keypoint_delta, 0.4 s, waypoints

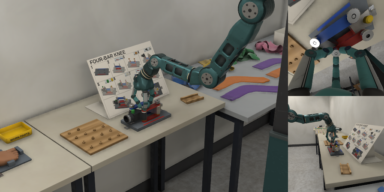R -8 956 1930, 0 100 0, 93 0 -37, 21, tips 0 -18 152, 16 9 152, -16 9 152. Base. Camera 1052, 0 42 91, 100 1 0

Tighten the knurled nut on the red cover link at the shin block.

R501499500494501499504501497t500498500i502501501m498501500 B500500500
